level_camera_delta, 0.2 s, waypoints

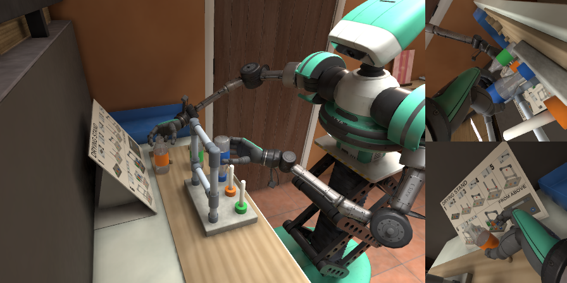R -195 530 890, 2 28 -96, -100 1 -1, 68, tips 15 6 124, 23 88 125, 6 88 125, -10 40 66, -21 39 59. L 37 502 748, -93 -10 -34, 35 -3 -94, 45, tips 15 -17 124, 21 -76 125, 4 -77 125, -13 -77 122, -27 -75 110. Camera 639, 0 51 86, 100 -1 0

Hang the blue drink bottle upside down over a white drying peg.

R500500500500500500499t500500500i500500500m500500500r500500499l500500500 L501498500501500502485t499489499i500505500m499504499r500502500l500500500
